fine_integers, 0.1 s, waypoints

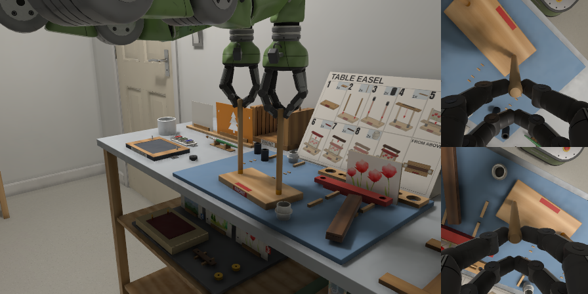R 536 -49 223, 0 0 -100, -45 89 0, 7, tips 18 -11 146, 18 13 146, -18 4 146, -18 -5 146. L 554 113 221, -1 0 -100, -65 76 1, 7, tips 19 12 145, 18 -11 145, -18 -5 145, -18 5 145. Base. Camera -61 -593 381, 58 76 -29, 79 -61 -2
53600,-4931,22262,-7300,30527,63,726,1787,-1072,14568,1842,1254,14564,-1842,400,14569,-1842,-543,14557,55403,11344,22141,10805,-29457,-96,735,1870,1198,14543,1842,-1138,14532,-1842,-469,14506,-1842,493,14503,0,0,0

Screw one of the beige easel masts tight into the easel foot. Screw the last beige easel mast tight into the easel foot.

53745,-5707,22190,302,31388,53,0,1808,1282,13295,1842,-1959,12630,-1842,-2744,12321,-1842,2632,12481,55771,10586,22066,3359,-31202,-113,35,1850,-973,13406,1842,1996,12727,-1842,2497,12473,-1842,-2559,12457,-17,5,3
